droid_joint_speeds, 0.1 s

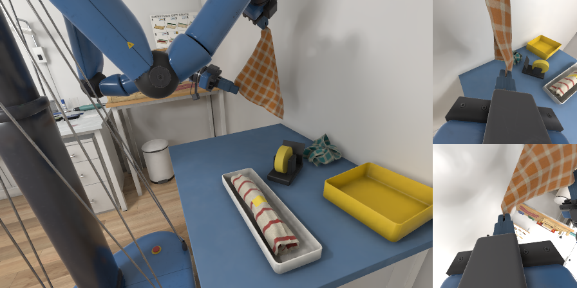R joints -9 25 110 45 -88 98, 606 24 437, 42 77 -48, -76 1 -65, 2. L joints -11 -14 117 25 -42 -39, 519 67 238, 79 -44 -42, -55 -81 -19, 2. Torso joints 776. Base. Camera 275 -688 397, 18 89 -42, 97 -24 -10

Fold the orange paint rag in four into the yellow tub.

[0.03, -0.12, -0.05, 0.07, 0.24, 0.46, 1.00, -0.12, -0.13, 0.26, -0.61, -0.23, 0.25, 1.00, 0.000, 0.000, 0.000, 0.00]
